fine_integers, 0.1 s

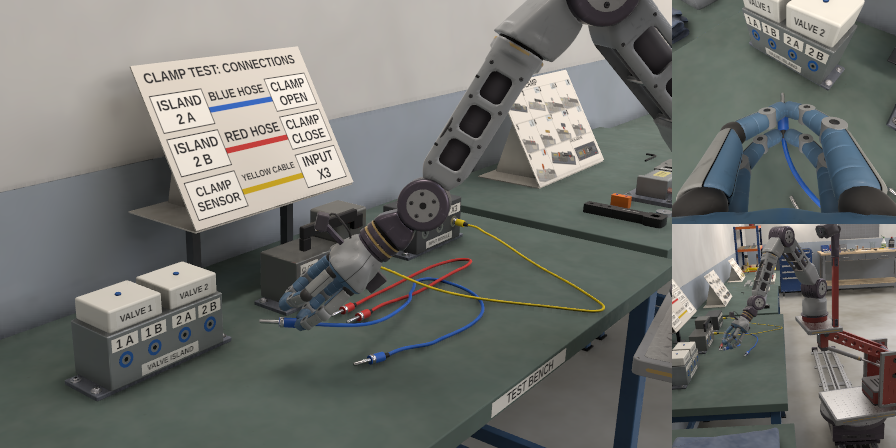R 824 416 100, 64 37 -67, 50 -87 0, 0, tips 18 -3 145, 18 6 146, -18 7 147, -18 -10 147. Base. Camera 185 1427 620, 47 -83 -31, -87 -49 1
82443,41573,10020,-26013,-6871,-11562,0,1842,-298,14529,1842,564,14624,-1842,747,14685,-1842,-1013,14687,0,0,0

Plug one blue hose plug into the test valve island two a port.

83229,43681,10051,-26826,-5196,-11940,18,1842,2999,12030,1842,-4154,10385,-1842,-4136,10392,-1842,3941,10499,-1,-4,0
